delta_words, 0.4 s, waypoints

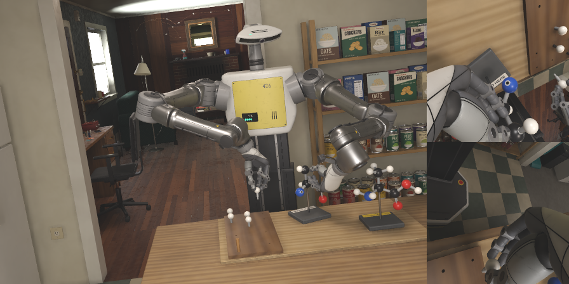R 100 522 1720, -8 93 -37, 75 30 59, 13, tips 16 35 134, 26 64 135, 6 64 135, -11 47 60. L 290 467 1616, -34 -6 94, 9 -100 -3, 12, tips 16 -36 134, 25 -65 136, 7 -65 135, -11 -43 71. Base. Camera 648, -2 19 98, 99 12 0

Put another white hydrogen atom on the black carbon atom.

R right 41 up 24 away 5 tipnear 14 ccw 9 tipleft 1 close 13t501514496i499492497m500496498r500500500 L right 0 close 1t500500500m500500500r500500501 B500500500
